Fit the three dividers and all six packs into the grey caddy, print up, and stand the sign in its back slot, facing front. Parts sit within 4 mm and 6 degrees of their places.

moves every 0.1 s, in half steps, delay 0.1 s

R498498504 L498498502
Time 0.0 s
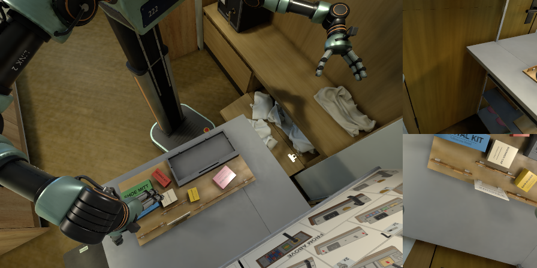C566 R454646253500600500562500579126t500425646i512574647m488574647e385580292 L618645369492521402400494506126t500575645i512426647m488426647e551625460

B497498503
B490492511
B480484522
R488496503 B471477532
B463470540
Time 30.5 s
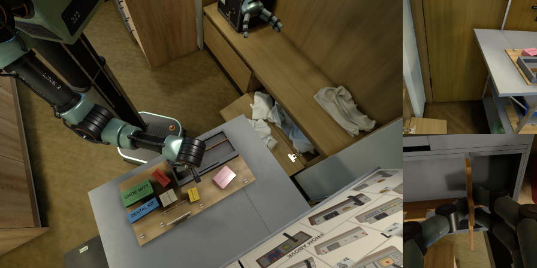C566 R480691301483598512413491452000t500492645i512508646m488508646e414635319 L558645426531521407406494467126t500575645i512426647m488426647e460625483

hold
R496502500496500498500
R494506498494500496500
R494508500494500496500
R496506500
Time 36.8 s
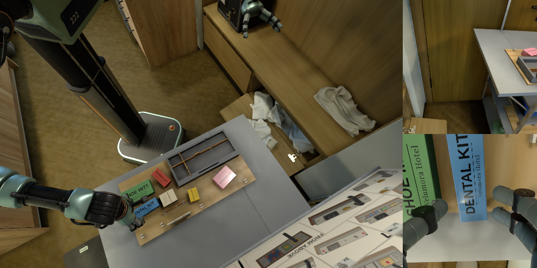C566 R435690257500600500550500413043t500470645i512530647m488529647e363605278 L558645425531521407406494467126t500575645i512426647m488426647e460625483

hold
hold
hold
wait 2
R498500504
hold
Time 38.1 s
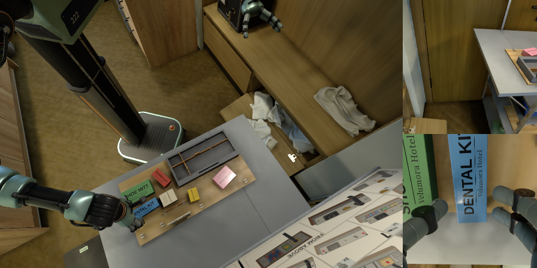C566 R434694257500600500553500415043t500470645i512530647m488529647e363607280 L558645426531521407406494467126t500575645i512426647m488426647e460625483

R498518502
R500514502
R498512500
R498508500
hold
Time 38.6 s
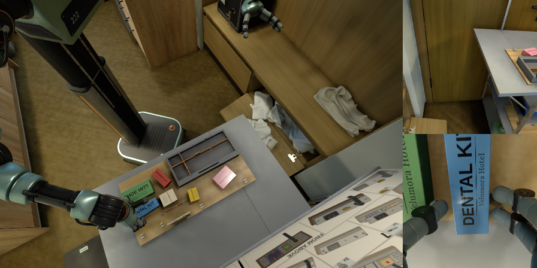C566 R434698257500600500553500415043t500470645i512530647m488529647e364611282 L558645426531521407406494467126t500575645i512426647m488426647e460625483

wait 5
R498496500
hold
hold
hold
Rt500505500i500495500m500495500
hold
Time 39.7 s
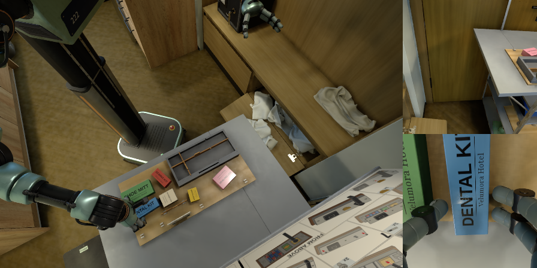C566 R434698257500600500553500415042t500470645i512529647m488529647e364611282 L558645426531521407406494467126t500575645i512426647m488426647e460625483

Rt500505500i500495500m500495500
Rt500505500i500495500m500495500
Rt500501500i500499500m500499500
Rt500505499i500496499m500496499
Rt500510497i500492498m500492498
Rt500513496i500490497m500490497
Rm500490497
Rt500514496i500489497m500489497
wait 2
R500488502
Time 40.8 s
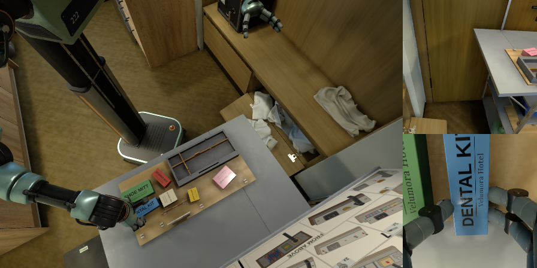C566 R434698257500600500553500415030t500476645i512524646m488524647e364611282 L558645426531521407406494467126t500575645i512426647m488426647e460625483

R500474502
R498450502
R500432502500496500500
R511434515500480500500
R524446530500462500500
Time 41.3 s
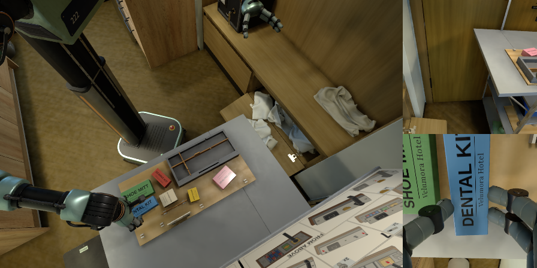C566 R435686258500600500559500419030t500476645i512524646m488524647e362599274 L558645426531521407406494467126t500575645i512426647m488426647e460625483

R535466544502444500500
R545486553502432500500
R548496557500426500500
R548498557500426500500
R550498557500424500500
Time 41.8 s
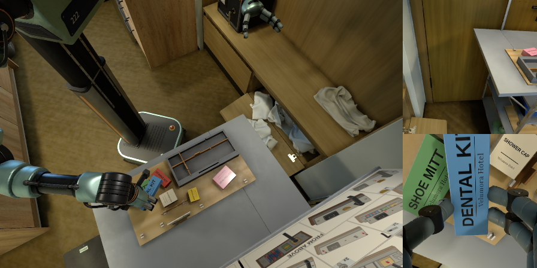C566 R446682270500600500592500462030t500476645i512524646m488524647e367610280 L558645426531521407406494467126t500575645i512426647m488426647e460625483

R550498557500422500500
R548498555498426500500
R548498557500424500500
R546498557500426500500
R546498555500426500500
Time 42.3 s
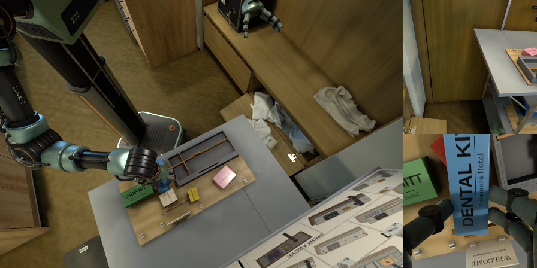C566 R461682287500600500592500539030t500476645i512524646m488524647e384632302 L558645426531521407406494467126t500575645i512426647m488426647e460625483

R548498555500424500500
R550498557500422500500
R548498555500426500500
R546498555500426498500
R546498555500424498500
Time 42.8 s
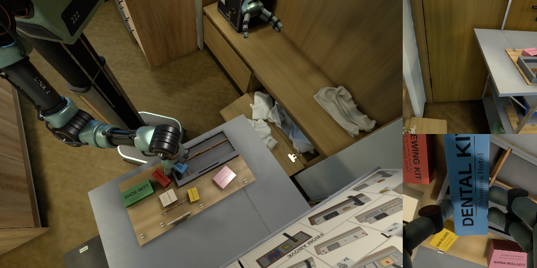C566 R474681301499600500551500586030t500476645i512524646m488524647e397638318 L558645426531521407406494467126t500575645i512426647m488426647e460625483

R548500557500422500500
R548502557500424500500
R548504555500424500500
R545508551500428498500
R541512547500434498500
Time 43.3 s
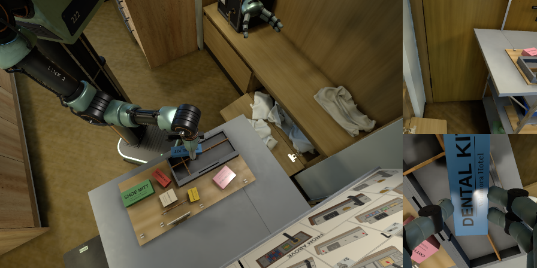C566 R489683317499600500475500597030t500476645i512524646m488524647e413638338 L558645426531521407406494467126t500575645i512426647m488426647e460625483

R528510534500454500500
R513504517500476500500
R504500506500490498500
R498498500500496498500
hold
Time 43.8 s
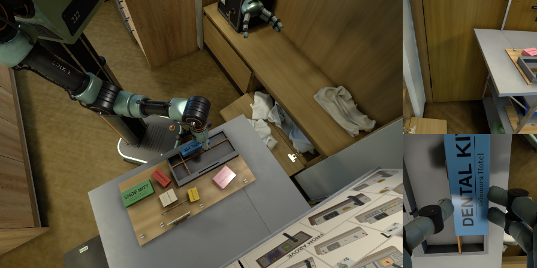C566 R494685322500600500453500588030t500476645i512524646m488524647e417637342 L558645426531521407406494467126t500575645i512426647m488426647e460625483

hold
R498498500
hold
R498502500
R496506498
R494508498
R496510498
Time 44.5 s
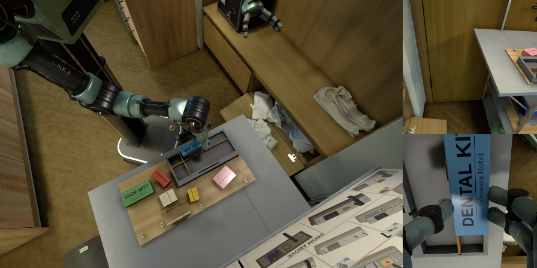C566 R493685322500600500453500588030t500476645i512524646m488524647e417637342 L558645426531521407406494467126t500575645i512426647m488426647e460625483

R498512498
R498514496
R498512496
R498508498
R498506498
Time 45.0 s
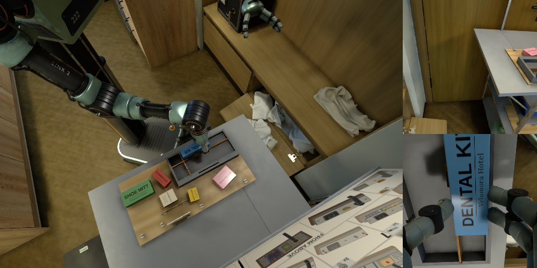C566 R493689322500600500453500588030t500476645i512524646m488524647e416637341 L558645426531521407406494467126t500575645i512426647m488426647e460625483

R494504498
R494502498
R496504498
R498508500
R498512500
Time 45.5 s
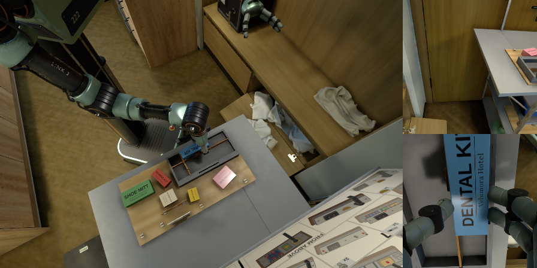C566 R493691321500600500453500588030t500476645i512524646m488524647e416637341 L558645426531521407406494467126t500575645i512426647m488426647e460625483

R498514500
R496512500
R496508500
hold
hold
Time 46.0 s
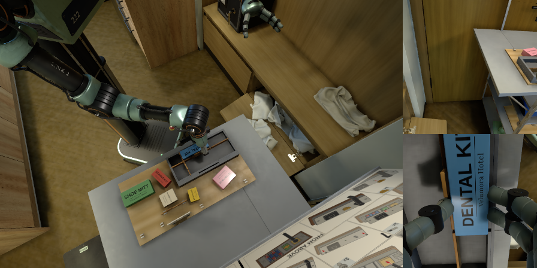C566 R493694321500600500453500588030t500476645i512524646m488524647e415638341 L558645426531521407406494467126t500575645i512426647m488426647e460625483

hold
hold
hold
R498498498
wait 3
Rt500507498i500495499m500495499
Rt500500499i500499500m500499500
Rt500498500i500501500m500501500
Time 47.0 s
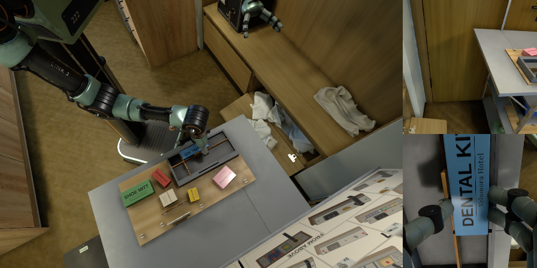C566 R493694321500600500453500588031t500476645i512524647m488524647e415638341 L558645426531521407406494467126t500575645i512426647m488426647e460625483

Rt500498500i500503500m500503500
Rt500497500i500504500m500504500
Rt500496500i500504500m500505500
Rm500503500
hold
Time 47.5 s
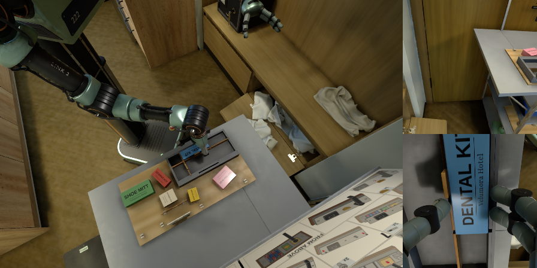C566 R493694321500600500453500588040t500471646i512528647m488528647e415638341 L558645426531521407406494467126t500575645i512426647m488426647e460625483

hold
hold
R498490498t500492500i500508500m500508500
R496480496500502500500t500486500i500513500m500514500
R489470485500512500500
R480466471500526500500
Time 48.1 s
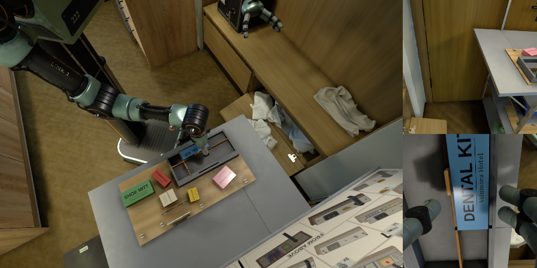C566 R492691320500600500456500590065t500458646i512540647m488540647e415638340 L558645426531521407406494467126t500575645i512426647m488426647e460625483

R466476446500546500500
R455490425500564500500
R450498414500572500500i500501500
R448498410500576500500
R448498414500574500500
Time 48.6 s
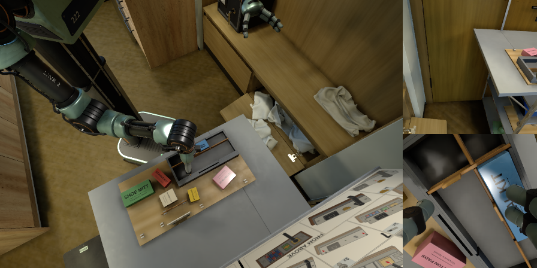C566 R481688301500600500513501599070t500456646i512542647m488543647e405638322 L558645426531521407406494467126t500575645i512426647m488426647e460625483

R448498414500576500500
R446502414500576500500
R447506416500574500500
R449510418500572500500
R455512425500566498500
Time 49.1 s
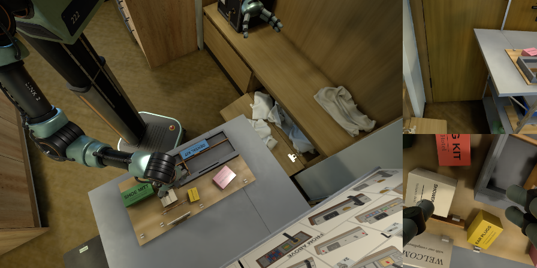C566 R468689280499600500569501572070t500456646i512543647m488543647e393634305 L558645426531521407406494467126t500575645i512426647m488426647e460625483

R467508448500548498500
R482504473500526500500
R491500489500510500500
R496498498
hold
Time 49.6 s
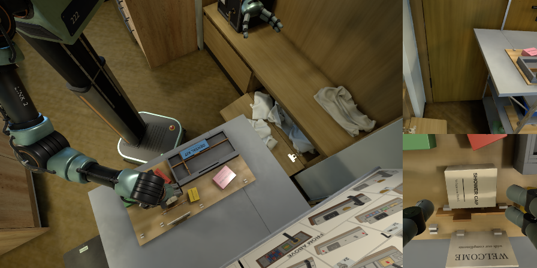C566 R462691270500600500588500548070t500456646i512543647m488543647e387628295 L558645426531521407406494467126t500575645i512426647m488426647e460625483

hold
hold
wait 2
R500498502
hold
R498498502
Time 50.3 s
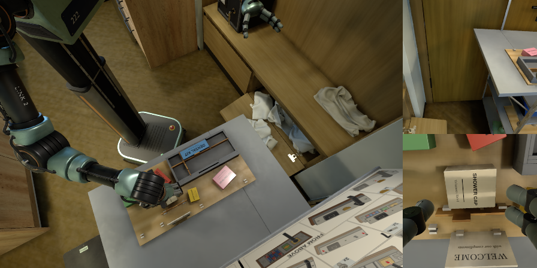C566 R463691270500600500588500548070t500456646i512543647m488543647e387628296 L558645426531521407406494467126t500575645i512426647m488426647e460625483

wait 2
R498510500
R498520502
R500524502
R500522502
R498518502
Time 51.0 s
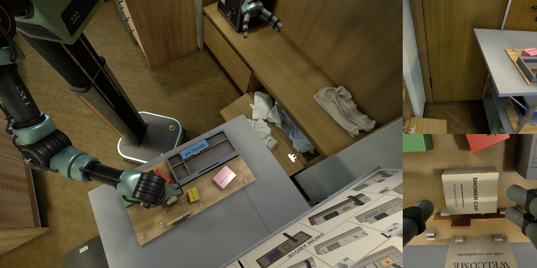C566 R463695270500600500588500548070t500456646i512543647m488543647e388630298 L558645426531521407406494467126t500575645i512426647m488426647e460625483

R496516500
R498512500
R500506502
R498502502
hold
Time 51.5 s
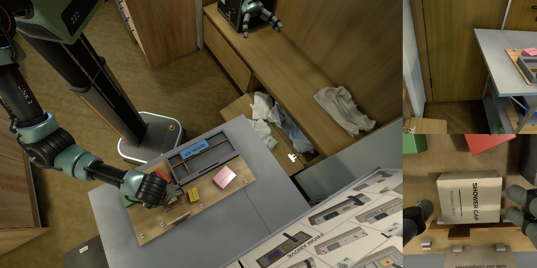C566 R463699270500600500588500548070t500456646i512543647m488543647e389630299 L558645426531521407406494467126t500575645i512426647m488426647e460625483

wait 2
Rt500505500i500495500m500495500
hold
Rt500505500i500495500m500495500
Rt500505500i500495500m500495500
Rt500505500i500495500m500495500
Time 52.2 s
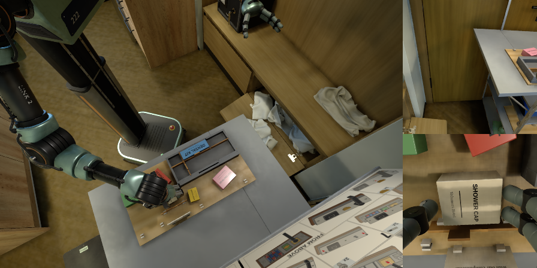C566 R463699270500600500588500548061t500460646i512538647m488539647e389630299 L558645426531521407406494467126t500575645i512426647m488426647e460625483

Rt500505500i500495500m500495500
Rt500500499i500499500m500499500
Rt500505499i500496499m500496499
Rt500511498i500492498m500493498
Rt500515497i500490498m500490498
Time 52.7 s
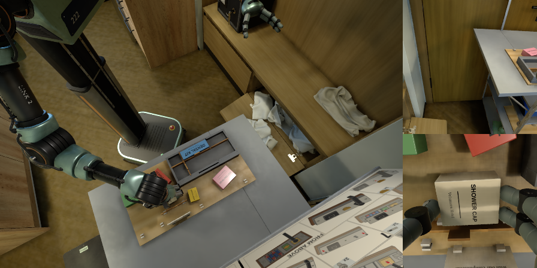C566 R463699270500600500588500548054t500464645i512534647m488535646e389630299 L558645426531521407406494467126t500575645i512426647m488426647e460625483

hold
Rt500514497i500489498m500490498
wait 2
R498488500
R500474502500504500500
R501454508500514500500
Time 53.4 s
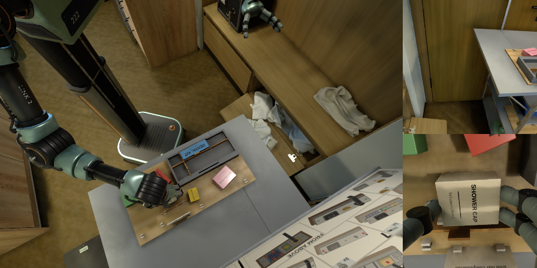C566 R463697270500600500588500548052t500465645i512534646m488534646e388630298 L558645426531521407406494467126t500575645i512426647m488426647e460625483

R503436516500526498500
R506444526500548498500
R512466537502564498500
R515484543502572496500
R515494545500576496500
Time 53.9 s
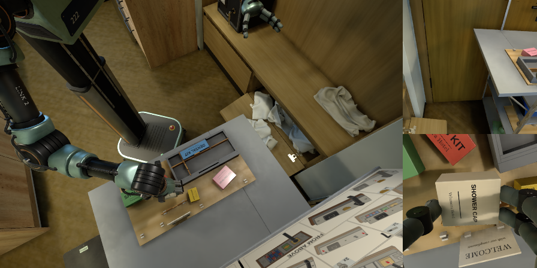C566 R465685277502600500600498509052t500465645i512534646m488534646e387630299 L558645426531521407406494467126t500575645i512426647m488426647e460625483

R513498543498576496500
R513498543498574496500
R513498543498574496500
R513498545498576496500
R513498543498574496500
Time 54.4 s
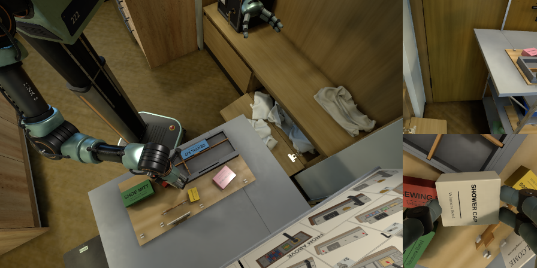C566 R470685289505600496581494441052t500465645i512534646m488534646e390636310 L558645426531521407406494467126t500575645i512426647m488426647e460625483

R514498537498566498500
R508498527498546498500
R503500516498526500500
R500500506498512500500
hold
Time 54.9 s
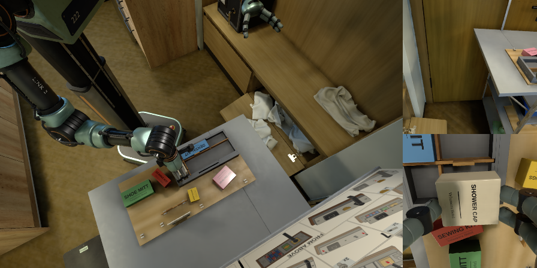C566 R472685296504600493548492413052t500465645i512534646m488534646e393639319 L558645426531521407406494467126t500575645i512426647m488426647e460625483

hold
R500502500
R500506500502500500500
R500508500
R500510500
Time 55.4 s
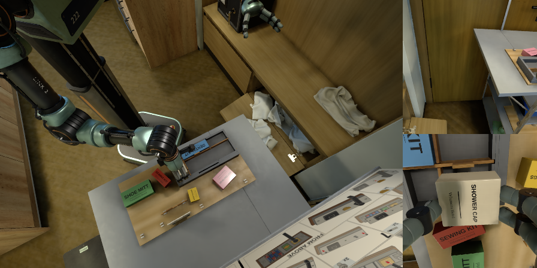C566 R473686296504600493547492412052t500465645i512534646m488534646e394639319 L558645426531521407406494467126t500575645i512426647m488426647e460625483

R500512500
R500512502
R500512502
R500508500
R498504502
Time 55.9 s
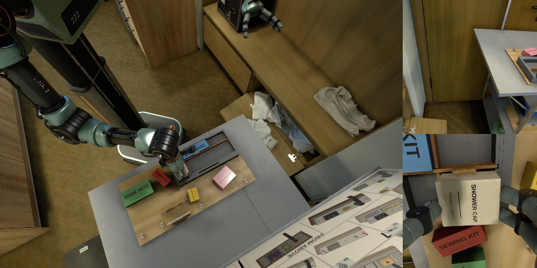C566 R473690296504600493547492412052t500465645i512534646m488534646e394639320 L558645426531521407406494467126t500575645i512426647m488426647e460625483

R496502502
R498504500508500505500
R500506496515500509500
R500510494
R498514496504500500500
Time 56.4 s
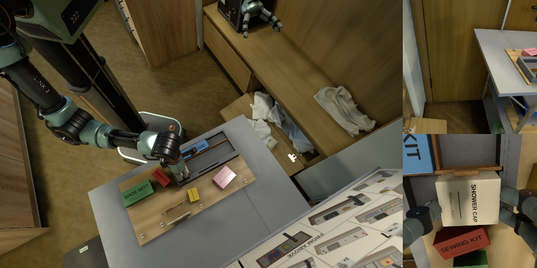C566 R473692296500600499547500412052t500465645i512534646m488534646e397638318 L558645426531521407406494467126t500575645i512426647m488426647e460625483

R496512500
R496508500
hold
hold
hold
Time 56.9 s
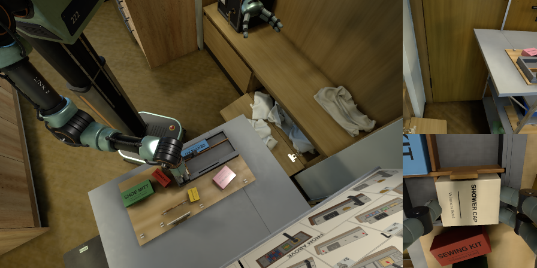C566 R473694296500600500547500412052t500465645i512534646m488534646e397638318 L558645426531521407406494467126t500575645i512426647m488426647e460625483

hold
Rt500510498i500492499m500492499
Rt500504500i500497500m500497500
Rt500499500i500501500m500501500
Rt500498500i500502500m500502500
Rt500497500i500503500m500503500
Rt500496500i500504500m500504500
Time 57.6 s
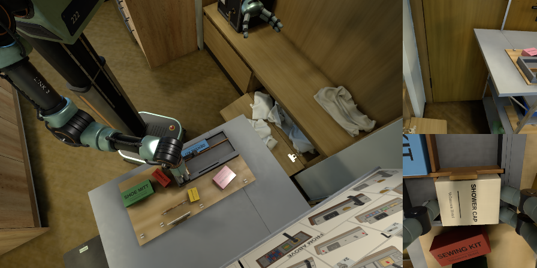C566 R473694296500600500547500412058t500462645i512536647m488537646e397638318 L558645426531521407406494467126t500575645i512426647m488426647e460625483

Ri500504500m500504500
hold
hold
hold
R498492500t500504500i500496500m500496500
R498482498t500512500i500488500m500488500
